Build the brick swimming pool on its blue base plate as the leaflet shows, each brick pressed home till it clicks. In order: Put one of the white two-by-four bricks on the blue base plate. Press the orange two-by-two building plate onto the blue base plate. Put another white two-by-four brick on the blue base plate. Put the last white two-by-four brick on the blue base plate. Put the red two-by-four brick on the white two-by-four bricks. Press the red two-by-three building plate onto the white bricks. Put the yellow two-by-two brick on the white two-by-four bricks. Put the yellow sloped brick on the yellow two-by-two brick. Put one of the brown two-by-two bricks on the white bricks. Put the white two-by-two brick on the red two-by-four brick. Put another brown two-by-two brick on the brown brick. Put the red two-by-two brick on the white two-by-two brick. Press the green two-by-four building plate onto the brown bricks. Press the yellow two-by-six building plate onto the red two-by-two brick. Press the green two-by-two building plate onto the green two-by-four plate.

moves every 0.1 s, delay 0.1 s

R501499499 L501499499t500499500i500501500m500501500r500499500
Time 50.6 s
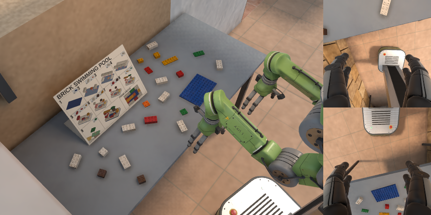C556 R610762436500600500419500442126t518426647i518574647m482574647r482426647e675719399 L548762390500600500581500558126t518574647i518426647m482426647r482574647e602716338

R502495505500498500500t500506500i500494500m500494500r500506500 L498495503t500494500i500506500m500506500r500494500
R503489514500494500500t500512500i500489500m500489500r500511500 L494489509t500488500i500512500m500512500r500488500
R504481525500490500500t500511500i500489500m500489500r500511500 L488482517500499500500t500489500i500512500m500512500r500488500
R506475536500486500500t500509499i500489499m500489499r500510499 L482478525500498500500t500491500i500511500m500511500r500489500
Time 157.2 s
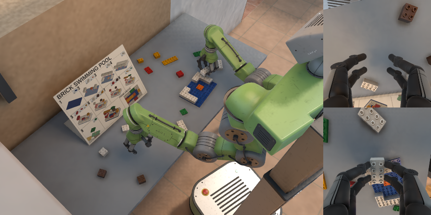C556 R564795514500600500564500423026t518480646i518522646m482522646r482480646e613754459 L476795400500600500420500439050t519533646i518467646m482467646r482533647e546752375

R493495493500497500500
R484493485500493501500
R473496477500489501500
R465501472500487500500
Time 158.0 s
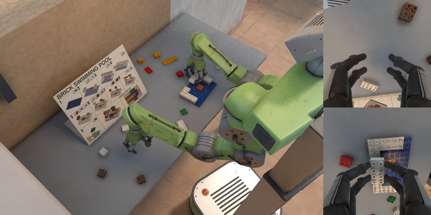C556 R544797500501600500581499442026t518480646i518522646m482522646r482480646e603753454 L475795400500600500420500439050t519533646i518467646m482467646r482533647e546752375

R495503496
hold
hold
hold
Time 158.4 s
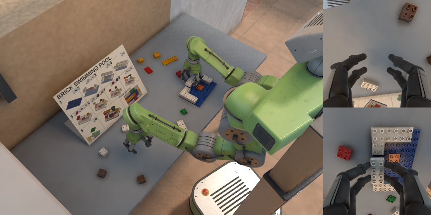C556 R542798498500600500583500444026t518480646i518522646m482522646r482480646e603753453 L476795400500600500420500439050t519533646i518467646m482467646r482533647e546752375

hold
R502499499
hold
R502499499
R502499500
hold
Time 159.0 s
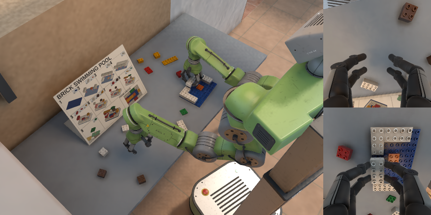C556 R542798498500600500583500444026t518480646i518522646m482522646r482480646e603754453 L476795400500600500420500439050t519533646i518467646m482467646r482533647e546752375

hold
R502501500t500516493i500476490m500476490r500523490
R502504501500501500500t500521491i500469486m500469486r500530486
R502505501t500522490i500468485m500468485r500531485
R502504501500501500500t500523490i500467484m500467485r500532485
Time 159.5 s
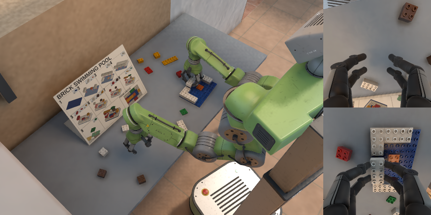C556 R542800498500600500583500444025t518480646i518522646m482521646r482480646e603754453 L476795400500600500420500439050t519533646i518467646m482467646r482533647e546752375

Rm500468485
Rt500522490
Ri500468485r500531485
hold
R502500499
R502501499
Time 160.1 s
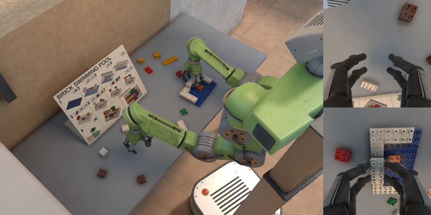C556 R543801498500600500582500443025t518480646i518522646m482521646r482480646e603754453 L476795400500600500420500439050t519533646i518467646m482467646r482533647e546752375

R501502500
R501503500
R502503499
hold
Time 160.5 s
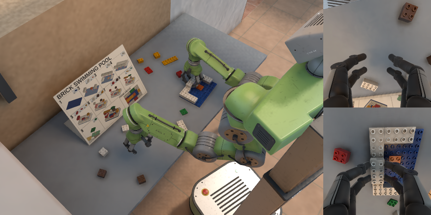C556 R543802498500600500582500443025t518480646i518522646m482521646r482480646e604755453 L476795400500600500420500439050t519533646i518467646m482467646r482533647e546752375

hold
R501499500
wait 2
R501502500
R501504500
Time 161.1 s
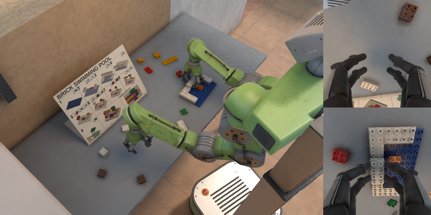C556 R543803498500600500582500443025t518480646i518522646m482521646r482480646e604755453 L476795400500600500420500439050t519533646i518467646m482467646r482533647e546752375

R501504500
R501504500
hold
R501500499
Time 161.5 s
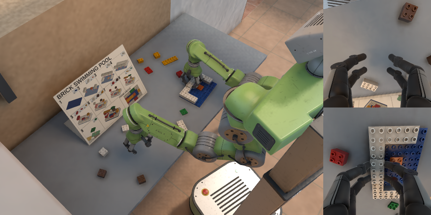C556 R543805499500600500582500443025t518480646i518522646m482521646r482480646e604755453 L476795400500600500420500439050t519533646i518467646m482467646r482533647e546752375

hold
hold
R501500500
R501501500
R501502500
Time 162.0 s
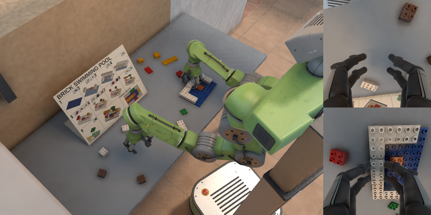C556 R543805498500600500582500443025t518480646i518522646m482521646r482480646e604756453 L476795400500600500420500439050t519533646i518467646m482467646r482533647e546752375

R502503499
R502506499
R502510499
R503514499i500467484m500467484
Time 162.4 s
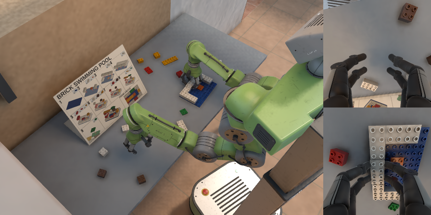C556 R543805499500600501582500443025t518481646i518522645m482521645r482480646e604756453 L476795399500600500420500439050t519533646i518467646m482467646r482533647e546752375

R503517499t500523490i500467485r500533484
hold
Rt500525489i500465484m500466484r500535483
Rt500525488i500465483m500465483r500535482
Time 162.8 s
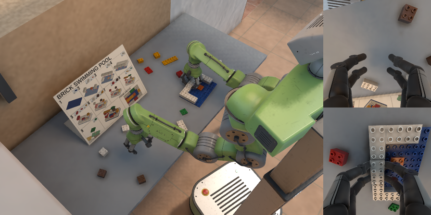C556 R543806499499600501582501443025t518481645i518522645m482521645r482480645e604756453 L476795399500600500420500439050t519533646i518467646m482467646r482533647e546752375

hold
hold
R503509499
R503503498t500526488i500463482m500463482r500536481
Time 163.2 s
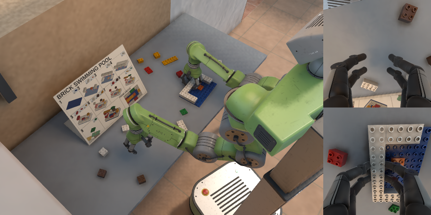C556 R543806499500600501582501443025t518481645i518522645m482521645r482480645e604756453 L476795399500600500420500439050t519533646i518467646m482467646r482533647e546752375

R503498498i500462481m500462481r500537480
R503494498
R502494499
hold
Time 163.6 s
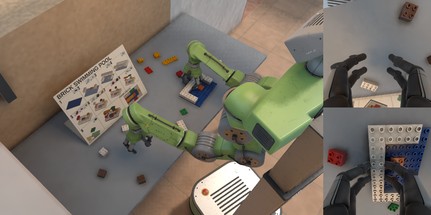C556 R543805498500600500582500443025t518481645i518522645m482521645r482481645e604756453 L475795400500600500420500439050t519533646i518467646m482467646r482533647e546752375

Ri500463481m500463481r500536481
hold
hold
R501498500
R501498499
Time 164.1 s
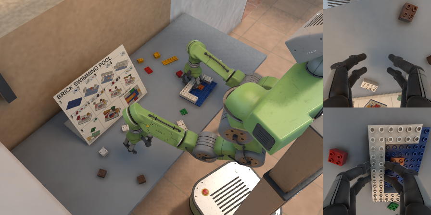C556 R543805498500600500582500443025t518481645i518522645m482522645r482481645e604756453 L476795400500600500420500439050t519533646i518467646m482467646r482533647e546752375

hold
R501501499
R501504500
R501507500
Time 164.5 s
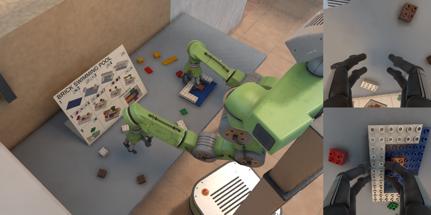C556 R543805498500600500582500443025t518481645i518522645m482522645r482481645e604756453 L476795400500600500420500439050t519533646i518467646m482467646r482533647e546752375

R502509499
R502510498
R503511498t500525488i500464482m500464482r500535482
hold
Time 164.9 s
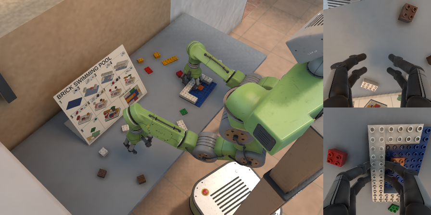C556 R543807498500600501582501443025t518481645i518522645m482521645r482481645e604756453 L476795399500600500420500439050t519533646i518467646m482467646r482533647e546752375

hold
R503511498t500526488i500463482m500463482r500536481
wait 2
R503513498
R503515498
hold
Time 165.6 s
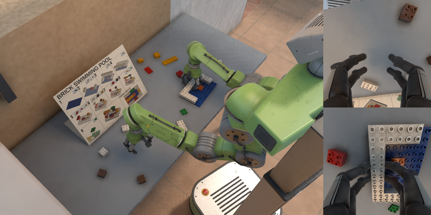C556 R543807498500600501582501443025t519481645i518522645m482522645r482481645e604756453 L476795399500600500420500439050t519533646i518467646m482467646r482533647e546752375

hold
hold
R503506499
R502499499t500520492i500471488m500471488r500528487
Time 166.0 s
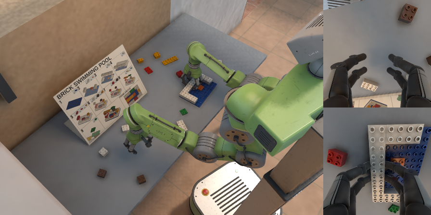C556 R543806498500600501582500443025t519481645i518522645m482521645r482480645e604756453 L476795399500600500420500439050t519533646i518467646m482467646r482533647e546752375

R502498499t500507498i500489497m500490497r500511497
Rt500499500i500500501m500499500r500501500
Ri500501500m500501500r500499500
Rt500499500i500501500m500501500r500499500
